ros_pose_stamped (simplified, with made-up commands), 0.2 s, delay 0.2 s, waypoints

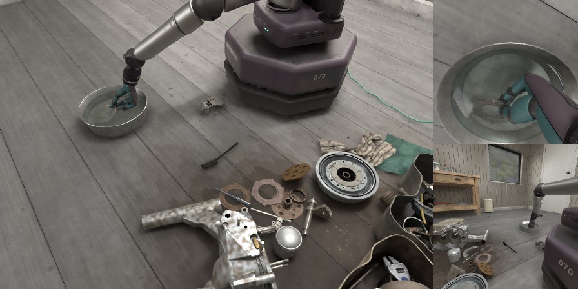R 765 9 53, 86 10 -50, -49 -6 -87, 0, tips 15 38 125, 24 49 126, 7 52 125, -10 42 56, -22 42 51. Camera 643 1070 844, -20 -67 -72, -96 29 -1
pose: {position: {x: 0.7651, y: 0.0091, z: 0.0530}, orientation: {x: -0.645, y: 0.577, z: -0.335, w: 0.374}}
gripper: {position: 0.0000}
thumb: {thumb_x: 0.0148, thumb_y: 0.0380, thumb_z: 0.1246}
index: {index_x: 0.0245, index_y: 0.0495, index_z: 0.1255}
middle: {middle_x: 0.0075, middle_y: 0.0518, middle_z: 0.1255}
ring: {ring_x: -0.0100, ring_y: 0.0424, ring_z: 0.0561}
little: {little_x: -0.0220, little_y: 0.0415, little_z: 0.0509}

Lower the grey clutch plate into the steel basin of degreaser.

pose: {position: {x: 0.7493, y: 0.0085, z: 0.0680}, orientation: {x: -0.645, y: 0.576, z: -0.335, w: 0.374}}
gripper: {position: 0.0449}
thumb: {thumb_x: 0.0149, thumb_y: 0.0151, thumb_z: 0.1242}
index: {index_x: 0.0244, index_y: 0.0746, index_z: 0.1254}
middle: {middle_x: 0.0071, middle_y: 0.0781, middle_z: 0.1249}
ring: {ring_x: -0.0099, ring_y: 0.0399, ring_z: 0.0657}
little: {little_x: -0.0215, little_y: 0.0394, little_z: 0.0574}
